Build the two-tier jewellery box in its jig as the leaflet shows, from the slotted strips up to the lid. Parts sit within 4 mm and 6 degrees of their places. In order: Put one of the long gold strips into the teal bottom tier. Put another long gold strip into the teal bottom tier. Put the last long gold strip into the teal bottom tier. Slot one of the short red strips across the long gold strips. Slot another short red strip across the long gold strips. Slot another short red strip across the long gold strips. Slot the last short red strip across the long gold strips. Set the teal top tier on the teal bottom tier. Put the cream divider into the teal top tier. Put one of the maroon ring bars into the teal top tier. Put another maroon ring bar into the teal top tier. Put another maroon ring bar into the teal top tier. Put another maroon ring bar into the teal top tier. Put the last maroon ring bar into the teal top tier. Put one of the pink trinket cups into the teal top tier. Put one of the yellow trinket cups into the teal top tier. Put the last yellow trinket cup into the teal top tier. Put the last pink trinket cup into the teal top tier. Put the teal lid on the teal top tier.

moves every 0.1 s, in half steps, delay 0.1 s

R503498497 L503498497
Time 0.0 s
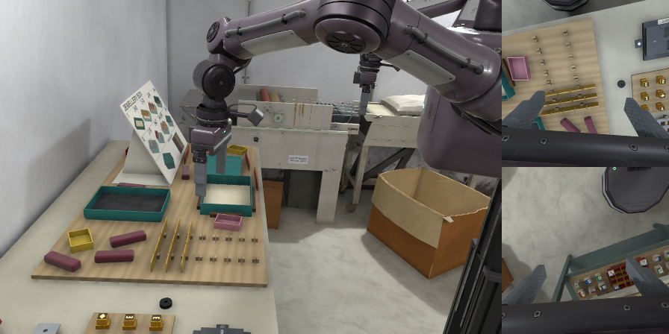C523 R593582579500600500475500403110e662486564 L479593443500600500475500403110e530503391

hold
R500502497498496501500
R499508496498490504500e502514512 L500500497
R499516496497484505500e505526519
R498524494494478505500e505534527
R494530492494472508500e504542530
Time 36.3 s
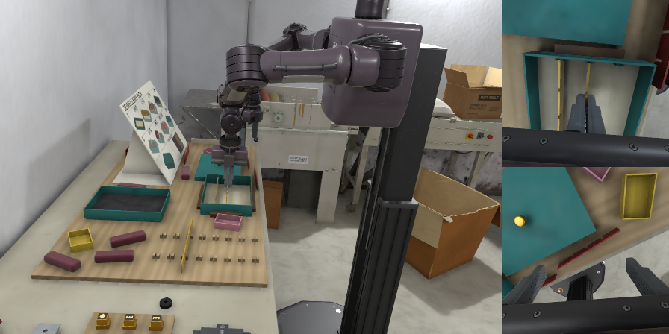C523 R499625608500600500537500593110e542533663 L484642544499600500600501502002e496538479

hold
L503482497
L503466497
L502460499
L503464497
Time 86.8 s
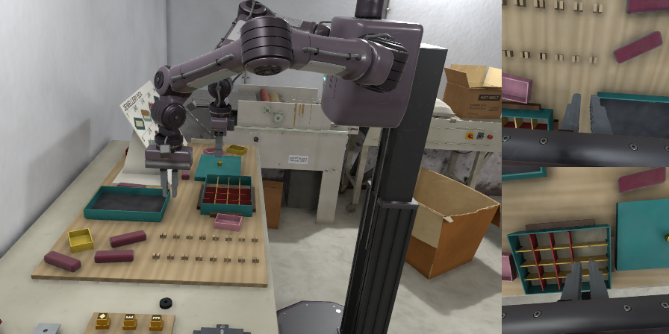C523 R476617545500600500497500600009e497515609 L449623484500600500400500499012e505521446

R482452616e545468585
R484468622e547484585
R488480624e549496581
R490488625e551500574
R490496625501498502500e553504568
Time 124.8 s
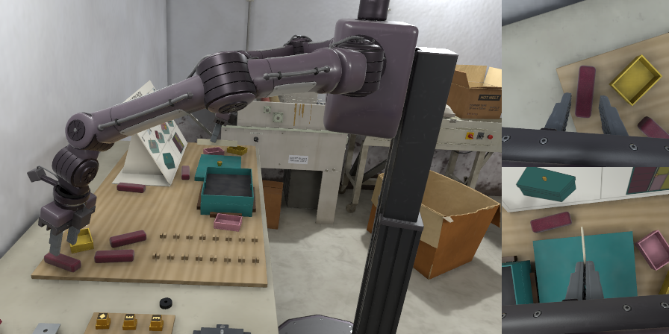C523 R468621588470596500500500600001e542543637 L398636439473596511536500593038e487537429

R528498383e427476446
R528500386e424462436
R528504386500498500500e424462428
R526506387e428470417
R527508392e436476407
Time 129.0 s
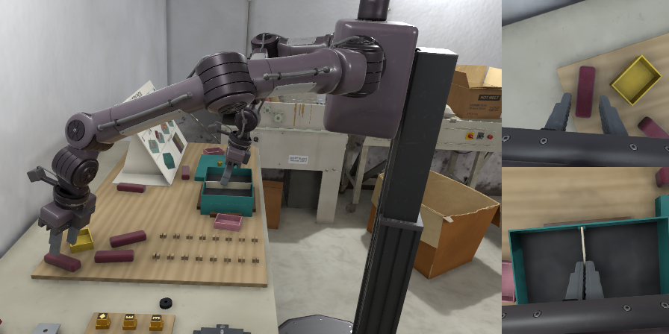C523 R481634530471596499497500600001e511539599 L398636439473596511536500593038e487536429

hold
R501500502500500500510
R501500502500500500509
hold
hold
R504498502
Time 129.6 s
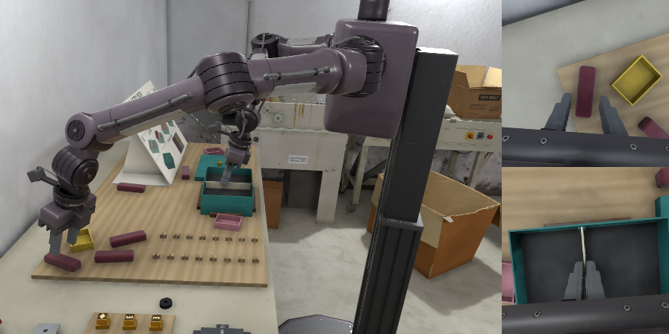C523 R481634530470596499497500600011e511539599 L398636439473596511536500593038e487537429

R504478502500502500500
R503452503499506498500
R498428510499520496500e495438494 Le495508509
R489412522499536493528e495406481
R473418543498552488500e504400486
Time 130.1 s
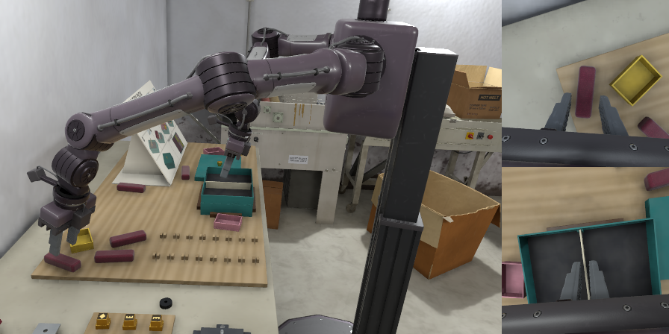C523 R481627531472596500501501600010e510532599 L398636439473596511536500593038e487537429

R456440563497562487500e512416495
R445470574494564487500e513442500
R442498577493566488500e505484503 L503500503
R442518574491566489500 L500514503500502500500
R445532572491566489500 L497528505500504500500
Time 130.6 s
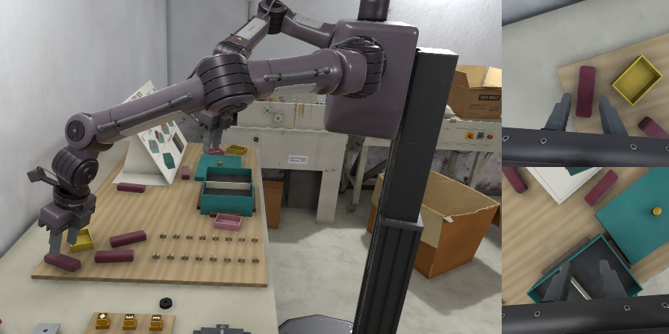C523 R469612545485599509553500585038e513514599 L398636438473596511536500593038e487537429

R445544572491566492500 L495532504
R445552569489564493500 L495526504
R447556565489556496500 L500516503
R452558561492548499500 L503506503500502500487
R464552548494530499500 L504500502
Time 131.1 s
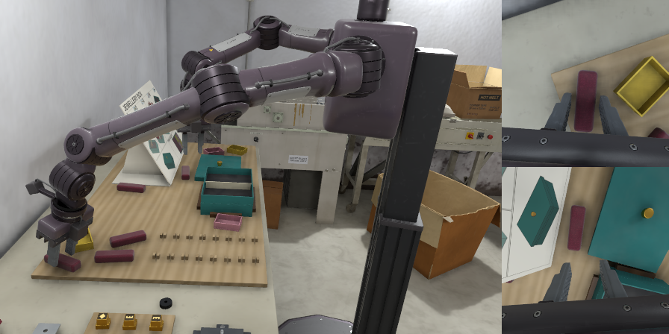C523 R451625566499600503595500533038e511527601 L396644439473596511538500592038e485543435

R477542529496514501500 L505500503
R490528513 L507500502
R499516506501502502500
hold
hold
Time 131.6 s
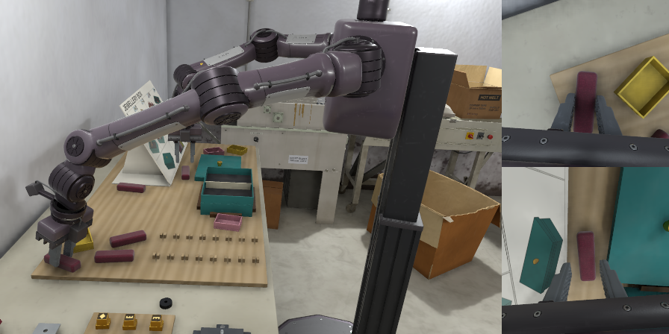C523 R445636574500600499598500518038e510536597 L396644439473596511539500592028e485544436

L506496501498500501496
hold
hold
hold
hold
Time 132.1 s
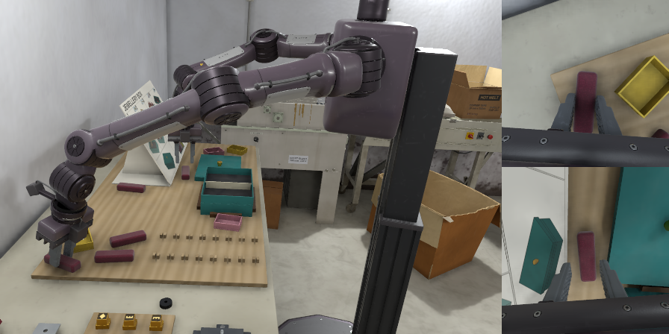C523 R445636574500600500599500517038e510536597 L396644439473596511539500592028e485544436

R507498502 L505496503
L508496504
hold
L506496501
hold
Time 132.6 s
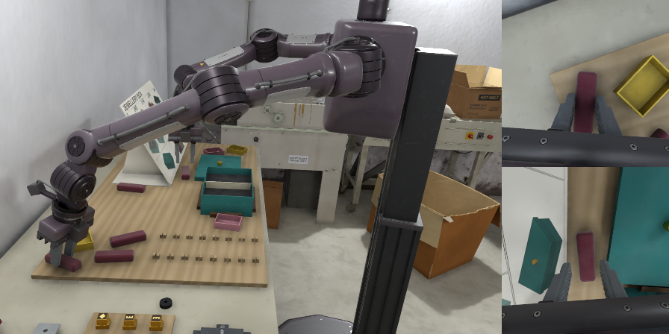C523 R445636574500600500598500517038e510536598 L396644440473596511539500592028e485543435

hold
hold
L507470502
L512444508500504500500
R506498501 L531428529501512502500
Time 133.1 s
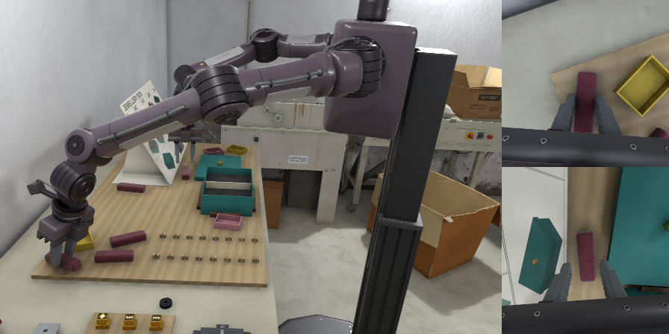C523 R445636574500600500598500517038e510536598 L396642440473596511539501592028e485542434

L556428552500520500500
L574438571502528499500
L586454582502534499500
L588466588499538498500
L588474591499542498500e511480488
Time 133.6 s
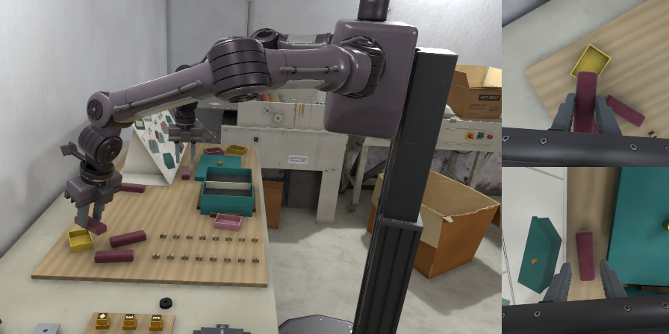C523 R445636573500600500598500517038e510536598 L409627452475595516555500584028e494528419

L591482591502544499500e508480494
L592486590502544499500
L592488590502544499500
L592492590500544500500
L592496590500542500500
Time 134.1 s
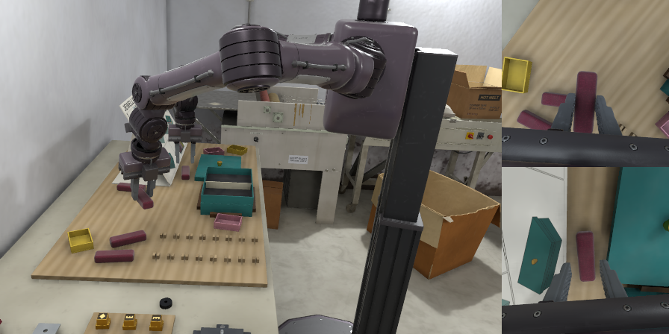C523 R445636574500600500598500517038e510536598 L435621479484595525586500552028e497524415

L591496588502540499500
L591500588500538497500
L591504588500536500500e467492548
L589508585500530500500
L582510580500524500500
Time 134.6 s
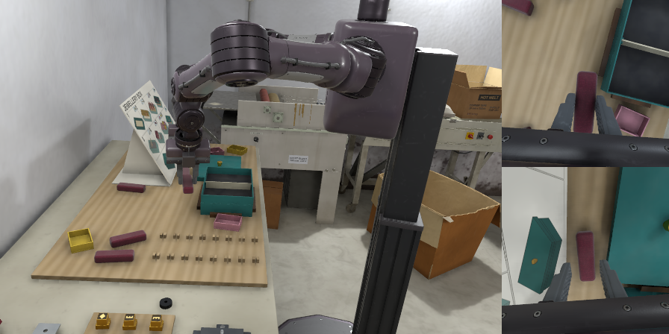C523 R445636573500600500598500517038e510536597 L460621504495596529599500516028e492522422

L565514563500514500500
L546516543502506499500
L525516521502502499500
L507512505
hold
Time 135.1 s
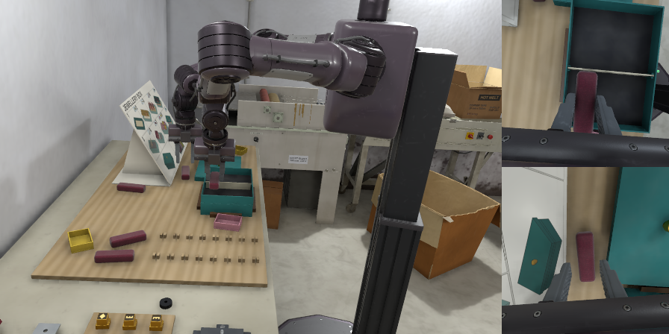C523 R445636574500600500598500517038e510536597 L475625519499596530600500503028e486524432

hold
hold
hold
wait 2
L500500500
hold
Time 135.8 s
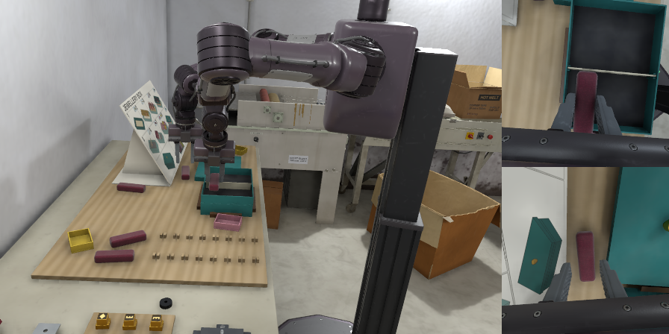C523 R445636574500600500598500517038e510536597 L475626519499595530600500503028e486525432

hold
L503500500
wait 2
L501500502498502501500
L501502502497502500500
L501506502
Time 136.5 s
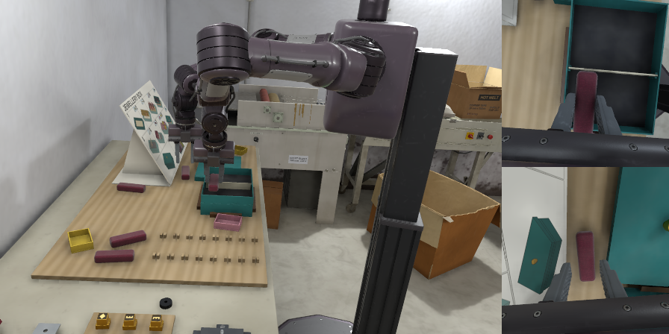C523 R445636574500600500598500517038e510536597 L475626519499596529600500503028e486525433

L503512500
L503526500
L503536500
L502528499
L502514499500502500510
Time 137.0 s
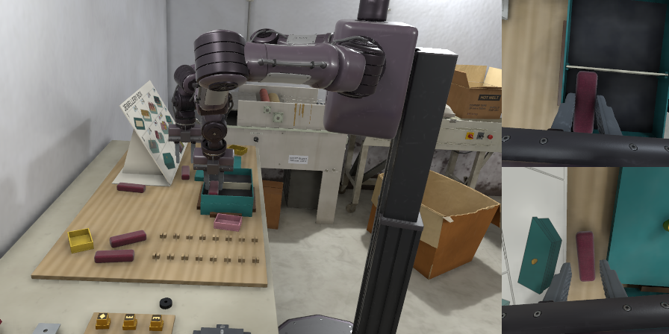C523 R445636574500600500598500517038e510536597 L475632519500596528600499503028e484528435

L503506497500502500504
L504502499500500500500
hold
L503502500
hold
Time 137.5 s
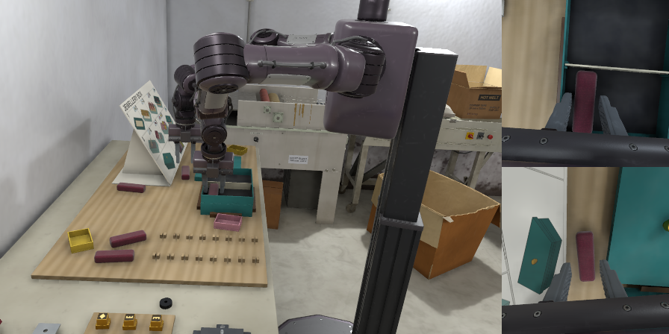C523 R445636574500600500598500517038e510536597 L475635518500596529600499502032e484529435

hold
hold
hold
L503476500500498500500
L505454496498492501500
L511452478497474500500e512476480
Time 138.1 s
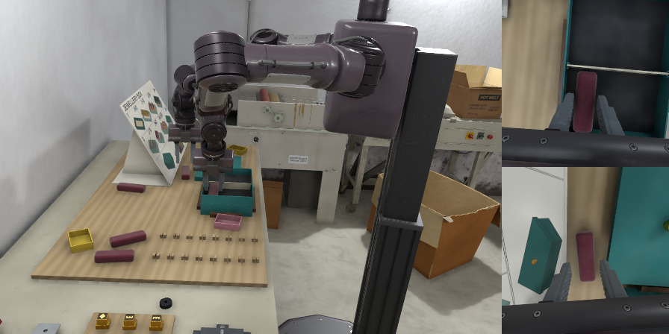C523 R445636574500600500598500517038e510536597 L475631518500596528600499504032e485528434

L517462460497456500506e521482459
L519474445497440500500e526494456
L519484435496430498500
L518492433496428498500
L513498437496426498500
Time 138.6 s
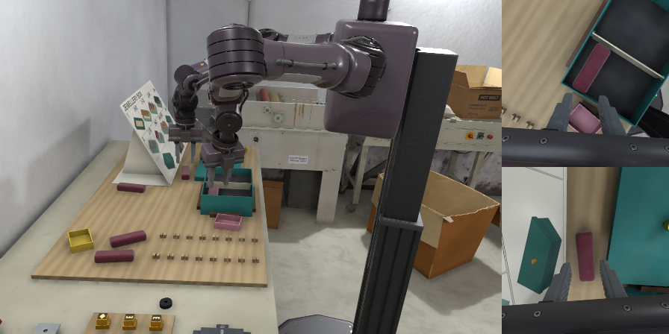C523 R445636573500600500598500517038e510536597 L479623504487597522585499553038e491525423

L510502440495426497500
L508502444496426495500e511502485
L507502445497426497500e508496491
L504502445497426497500
L501504448499426496500
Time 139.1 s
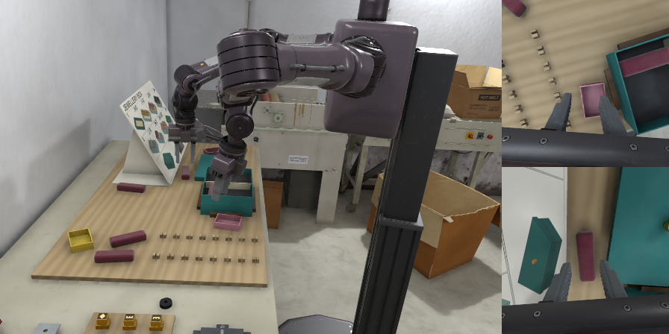C523 R445636574500600500598500517038e510536597 L480624488480598507530499596038e497526416

L499506449499426496500
L496506451499426496500
L493506454501426494500
L489506455501426494500
L487506456502426496500e505498496
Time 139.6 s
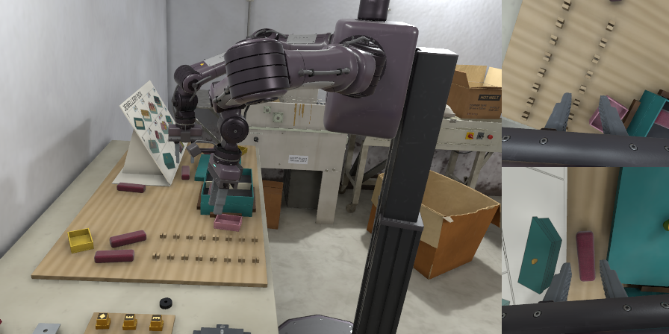C523 R445636573500600500598500517038e510536597 L479626473485599494459499591038e500528412

L485506460503426497500
L482504463503426497500
L478506464503426497500
L475506466502426499500
L473506470502426499500
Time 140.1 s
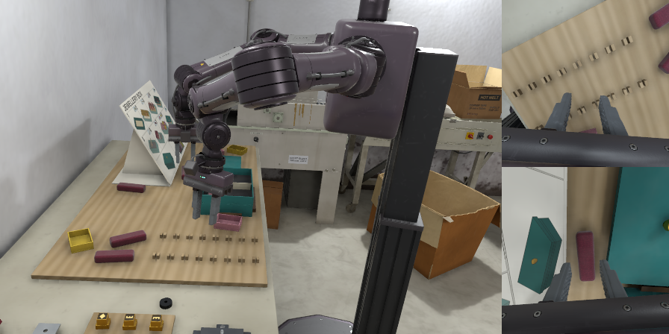C523 R445636573500600500598500517038e510536597 L473628462494599489409500542038e503529409

L471506472504426499500
L467506473504426499500e498500501
L465506477504428502500e494502505
L461504481504428502500e492504506
L459504482504426502500e489504509
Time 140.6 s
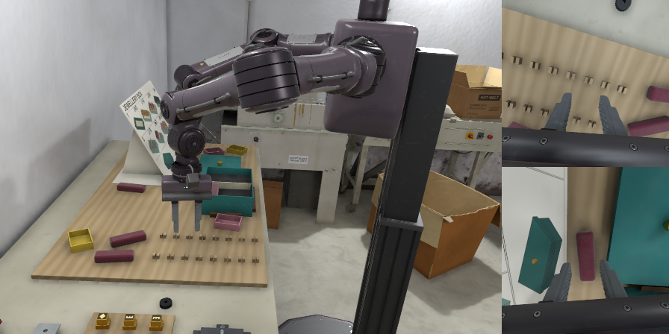C523 R445636573500600500598500517038e510536597 L464630455502600491402500479038e504530408

L456504484503426503500e485506510
R504500502 L453506484503426503500e483508514
R506514501500502500500 L452506485503426503500e481510518
R507528499500504500500 L446504488504428505500e480508519
R507532499 L440504490502428506500
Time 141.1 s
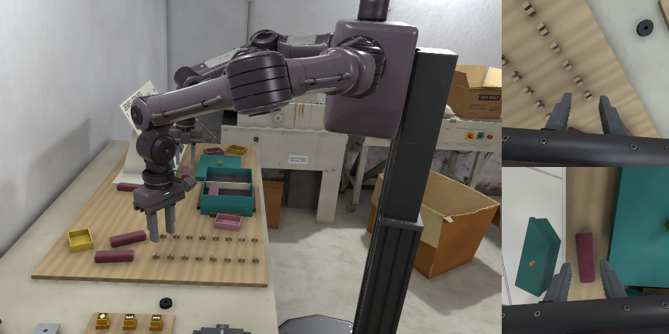C523 R445637573500600500599500517038e510537597 L451632450504600497441500419038e501532410

R506526501 L437504490501428504500
R504518502 L434504492501430504500
R504508502500500500486 L431504495501436504500
R504504502 L432502496498456504500
L441502497500474503500
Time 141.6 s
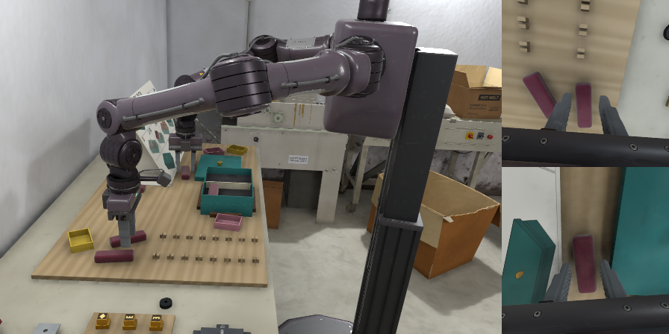C523 R446644573500600500599500516038e510541595 L430634447501600501508500400038e494536418

L466506500500488503500
L492506499
L503502500
hold
R506498501500500500496
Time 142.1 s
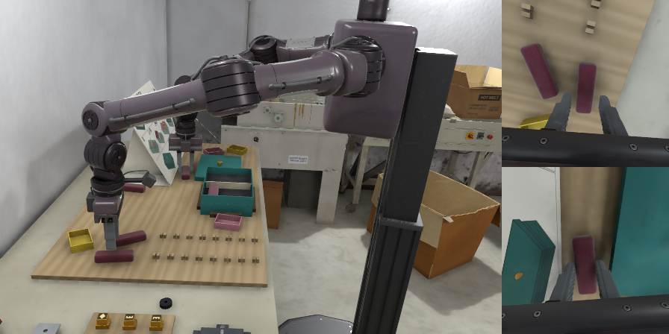C523 R446644573500600500599500516028e510541595 L423636447499600500516500401038e489538425

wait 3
R504498502
hold
hold
R506474501
R507446496500502500500
R519424476e501454514
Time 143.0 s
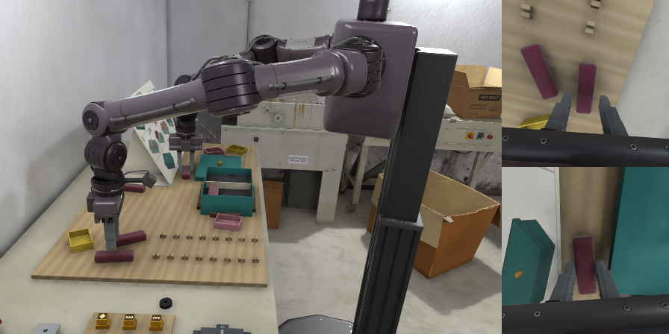C523 R446642573500600500599500516027e510540596 L423636447499600500516500401038e489538425

R537418451500504500500e503448516 L507496502e491496515
R554428430500506500500
R562446412499508498500e498464491 L503496503500500500500
R569468404499508498500e494472477
R568476400500506500500e490476466
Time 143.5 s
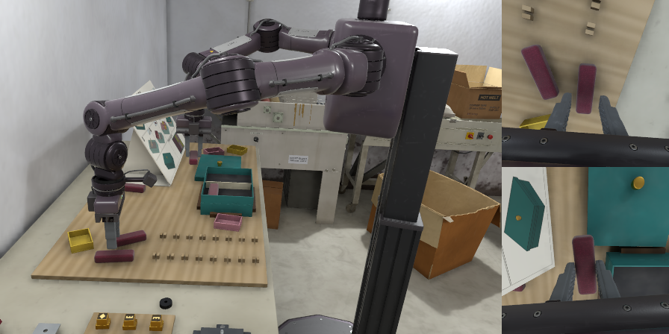C523 R454624561499600500599501512027e511527601 L424636447500600500516500401038e489537426

R569488399500506500500e487484456
R571496400499506498500e486496452
R569502404499506498500e485510445
R564510411500506500500
R549518431
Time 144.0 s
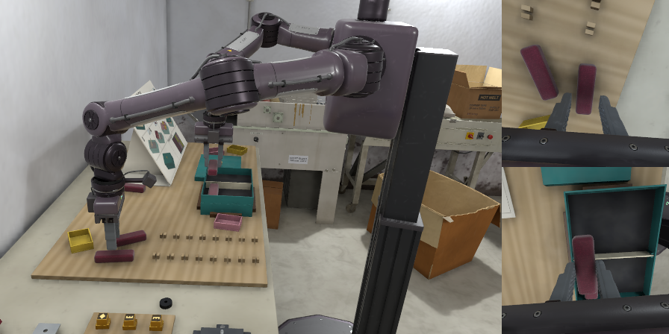C523 R475621530500600500600500505027e508524590 L423636447500600500516500401038e489537426

R534522454
R518516478
R507512496
hold
hold
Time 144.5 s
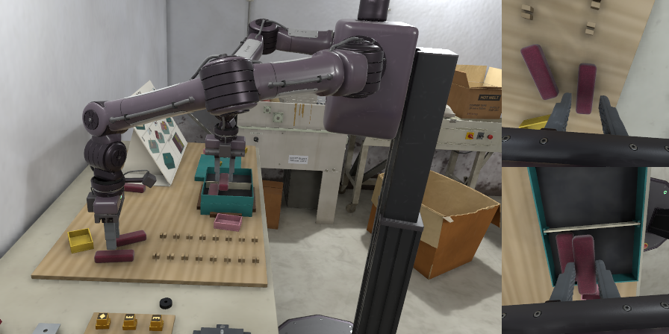C523 R482626518500600501600500503027e506528582 L423636447500600500516500401038e489537426

hold
hold
hold
hold
R501498502
hold
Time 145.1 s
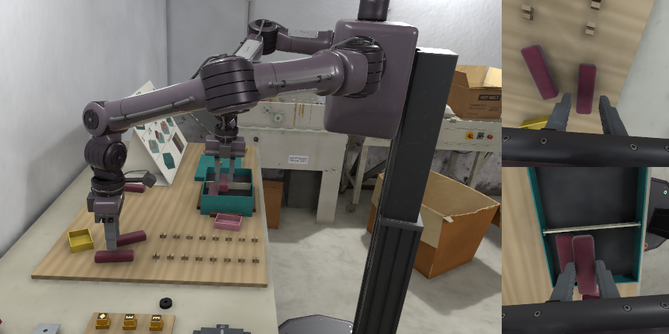C523 R482626518500600500600500503027e506528582 L423636447500600500516500401038e489537426

hold
hold
R503506503497502500500
R503516503
R504524502497500500500
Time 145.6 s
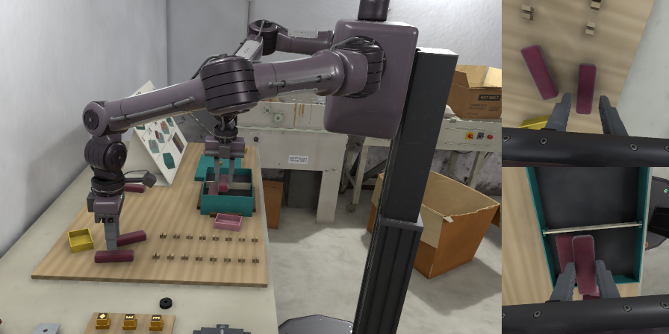C523 R482627518500600499600500502027e506529582 L423636447500600500516500401038e489537426

R503526500
R501520502
R503512500
R494504499
R487500500
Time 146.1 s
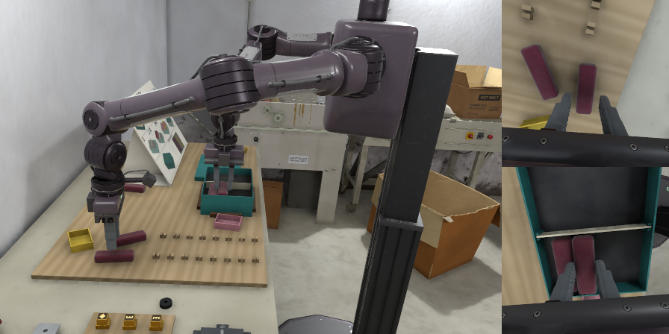C523 R482632518500600499600500503027e506532582 L423636447500600500516500401038e489537426

R486500499
R487500500500502500510
R493498501500500500504
hold
R501498502
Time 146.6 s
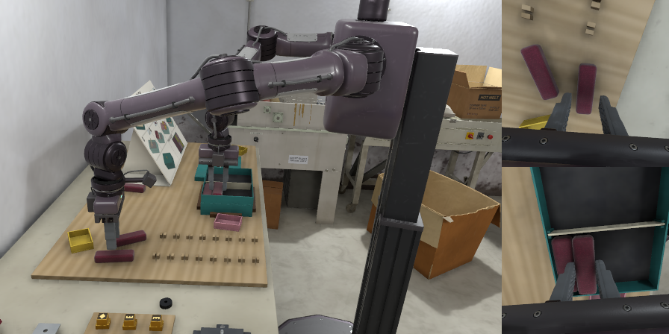C523 R478633518501600499600499502027e506533580 L423636447500600500516500401038e489537426

hold
hold
hold
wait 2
R504472505500506500500
R507444515501512502506e503468516
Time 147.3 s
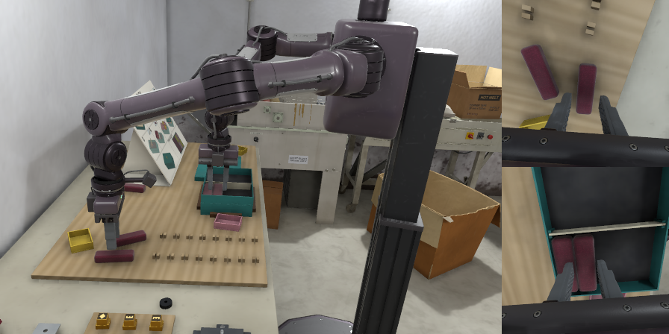C523 R478632518501600499600500503031e506533580 L423636447500600500516500401038e489537426

R517430543503522500500e508442538
R528430575504532499500e517432561
R536442600504540499500e528436581 L504496502
R540464615504544499500e536460590
R543478620505550496500e543466589
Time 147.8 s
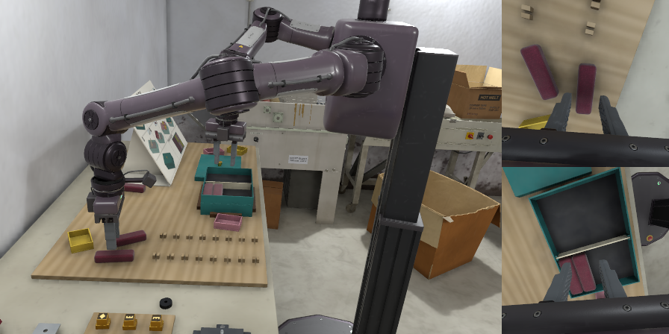C523 R483616532500600501598500478037e510518594 L423636447500600500516500401038e489537426

R544488622505554496500e549472584
R544494622506558495500e555488585
R545500621506562495500e559504584
R545504621506562495500e566512583
R545506621505564493500e571512573
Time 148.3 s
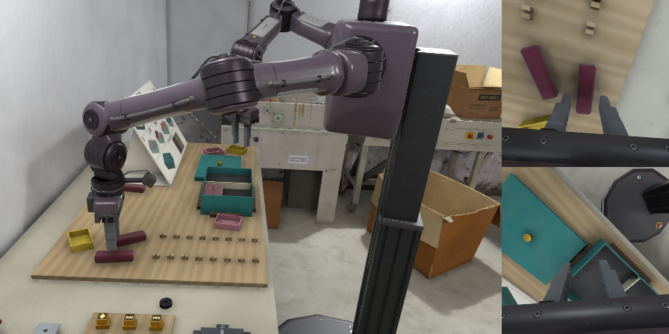C523 R494613566505600505572500431037e526512620 L423636447500600500516500401038e489537426

R545510621505566493500
R544512619505568493500
R544514616502568493500
R544514616501568492500e584522545
R544516616501568492500e581520535
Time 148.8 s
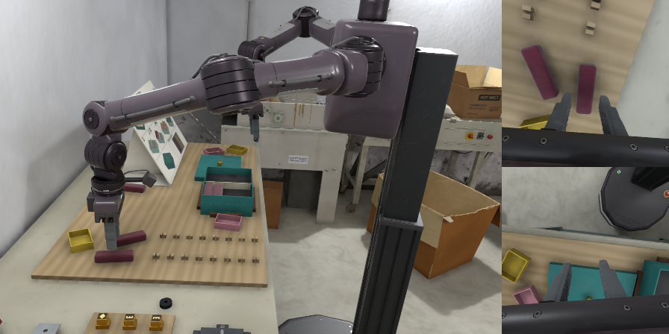C523 R506616599514599502516500401037e550518640 L423636447500600500516500401038e489537426

R543518615501566492500e574524527
R543518615499564493500e568526519
R540520615498564494500e561526514
R542522613498562494500
R541522612498558494500 L503502500
